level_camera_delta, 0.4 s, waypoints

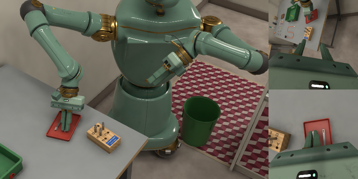R -195 915 808, -8 86 -50, -99 0 15, 5. L 117 743 891, -71 65 -26, 37 66 65, 50. Camera 934, 4 66 75, 100 -6 0

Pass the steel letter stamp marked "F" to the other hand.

R524442491509502480495 L459490474487508490490
